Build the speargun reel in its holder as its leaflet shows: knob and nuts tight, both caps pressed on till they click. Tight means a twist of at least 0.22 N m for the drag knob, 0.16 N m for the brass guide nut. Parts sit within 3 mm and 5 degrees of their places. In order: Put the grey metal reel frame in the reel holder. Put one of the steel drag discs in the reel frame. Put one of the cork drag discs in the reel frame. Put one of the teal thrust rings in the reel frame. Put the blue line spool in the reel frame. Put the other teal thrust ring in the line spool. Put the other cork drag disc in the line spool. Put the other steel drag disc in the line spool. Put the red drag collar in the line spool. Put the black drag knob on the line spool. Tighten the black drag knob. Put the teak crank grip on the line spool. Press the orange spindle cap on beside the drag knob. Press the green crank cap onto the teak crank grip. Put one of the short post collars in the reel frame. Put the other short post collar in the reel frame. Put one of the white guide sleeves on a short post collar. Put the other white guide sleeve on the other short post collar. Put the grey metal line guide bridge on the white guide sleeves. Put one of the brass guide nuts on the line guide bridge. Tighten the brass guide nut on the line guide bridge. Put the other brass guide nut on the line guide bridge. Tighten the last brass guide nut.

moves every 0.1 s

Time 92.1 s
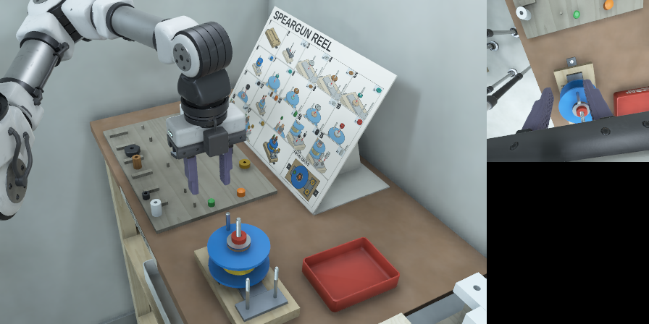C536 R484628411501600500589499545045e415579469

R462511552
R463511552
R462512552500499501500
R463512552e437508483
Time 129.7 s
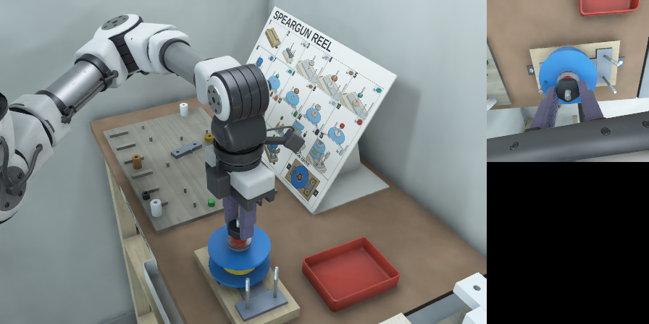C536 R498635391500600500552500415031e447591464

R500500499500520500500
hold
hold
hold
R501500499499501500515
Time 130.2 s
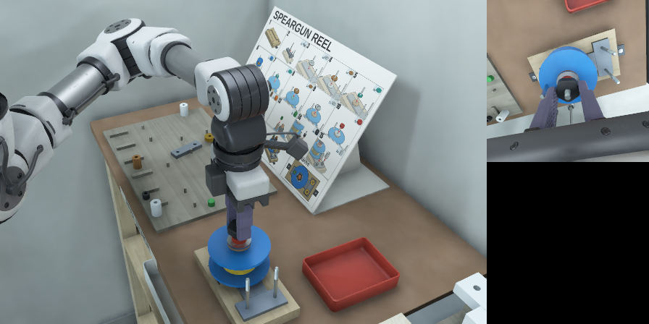C536 R498635391500600501537501407031e447592464

R501500499499501500510
hold
hold
R500500500
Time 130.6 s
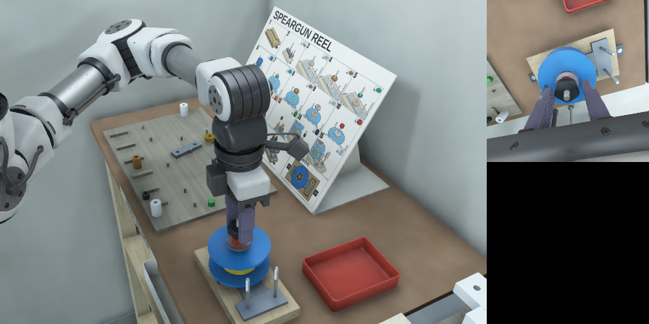C536 R498635390500600500537500407041e447592464

hold
hold
hold
R500487501e497484498
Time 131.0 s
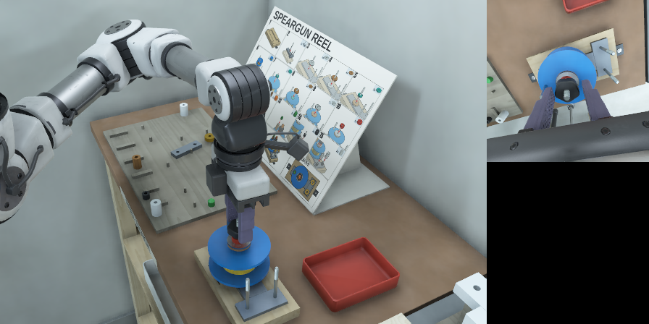C536 R498635391500600500537500407041e447593464

R498475503500500500488e491467496
R492474511500498500500e479471502
R483483521500495500500
R473496535500491500500
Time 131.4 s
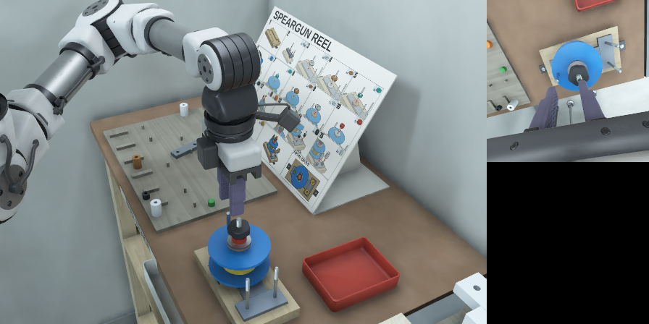C536 R495626395500600500539500408032e440583465

R466505544500489500500e439510517
R462510549500488500500e424500512
R462511550500489500500e423500505
R462511550500489501500
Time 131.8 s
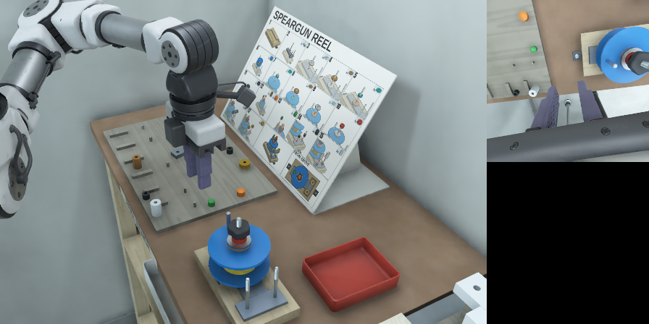C536 R479630417501600500555499416029e411585471

R462511549500488501500
R462511549501488501500e431504488
R462511549501488500500e431499481
R462511550501488500500e437506479
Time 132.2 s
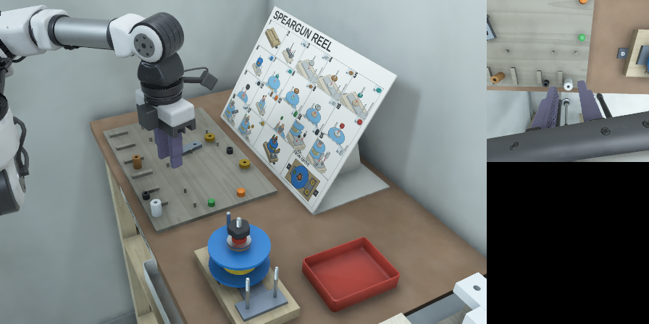C536 R465634437500600500568500427029e383588467

R462511550500488500500e445514478
R463511550500488501500
R463511549500489501500
R464514547501489500500
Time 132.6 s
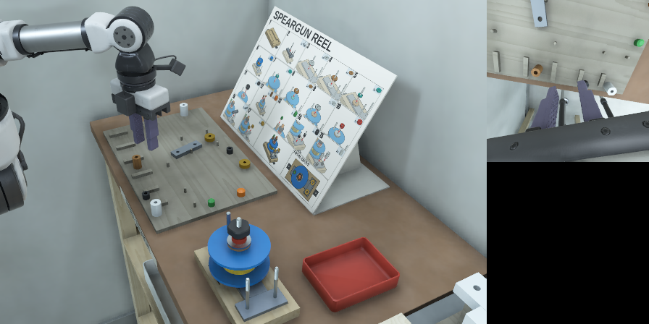C536 R450639457500600499579500438029e362595459

R468517543501490500500
R478520529501493500500
R490521514
R498514504
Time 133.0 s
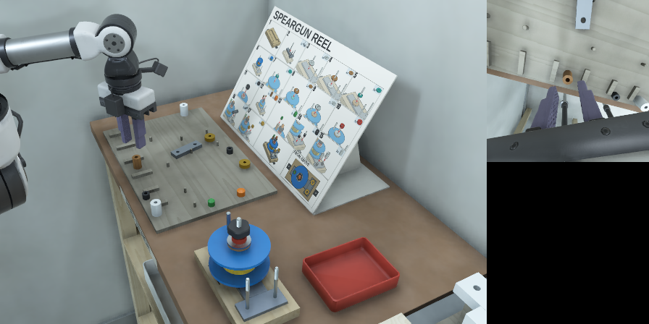C536 R442647467500600500584500445029e354601453

R500506501
hold
hold
R500512499
R500524499
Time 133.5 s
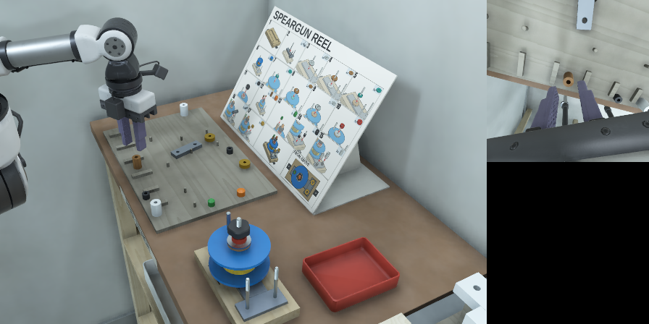C536 R442647468500600500584500445029e353602453

R500527499
R501521499
R500512499
hold
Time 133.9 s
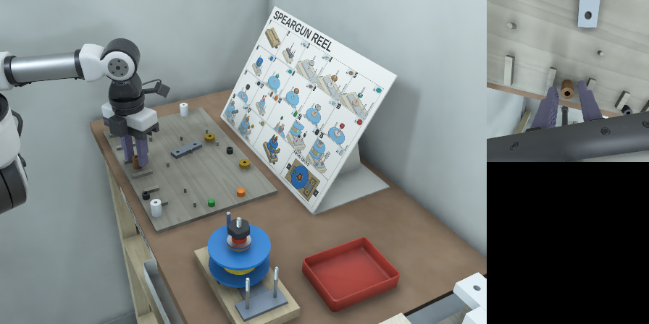C536 R442658467500600500584500445029e353607453

hold
R501500500500499500471
hold
R500500500
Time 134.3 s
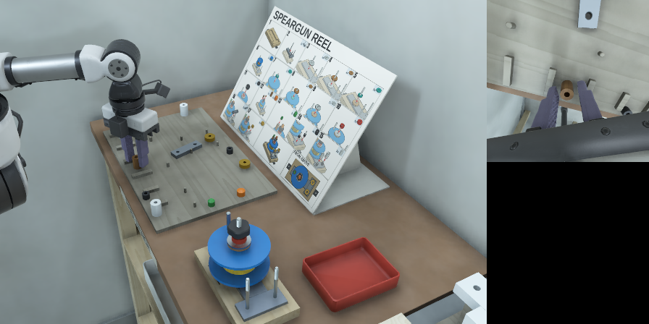C536 R443658467500600500584500446021e353607453

hold
hold
hold
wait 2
R500486500
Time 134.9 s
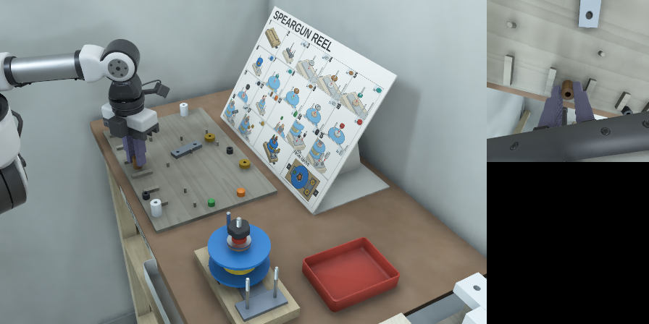C536 R442657467500600500584500446017e353607453

R502473498
R511467487500497500500
R522470474500494501500
R532475463500491501500
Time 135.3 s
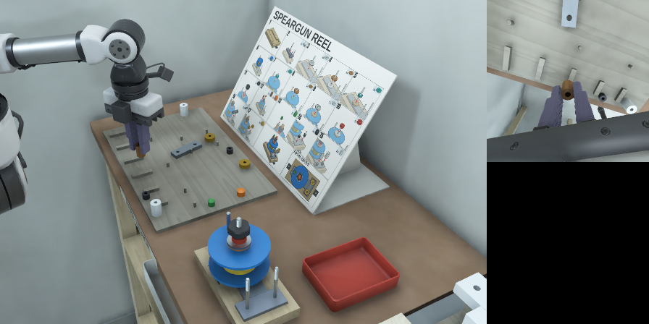C536 R448645460500600501587501450017e357600456

R537480456500490500500
R539483453499489499500
R539483453499489499500
R539483453499489500500
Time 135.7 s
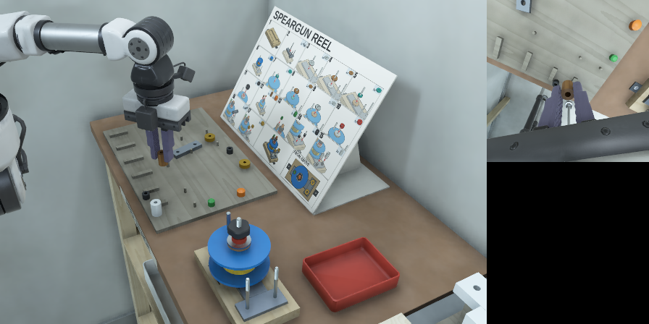C536 R463638441500600501593500464017e374590464

R539484453500489500500
R540483452500489499500
R539483453499489499500
R539483453499489499500
